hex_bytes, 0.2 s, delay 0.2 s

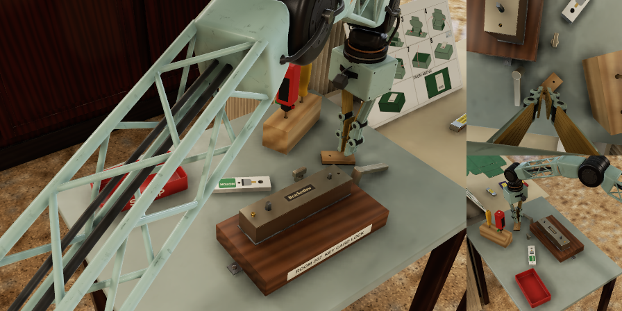R 275 728 942, 0 100 0, -56 0 83, 7. Base. Camera 778, 0 63 78, 100 0 0

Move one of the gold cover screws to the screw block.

802801821800800800FF3800800800
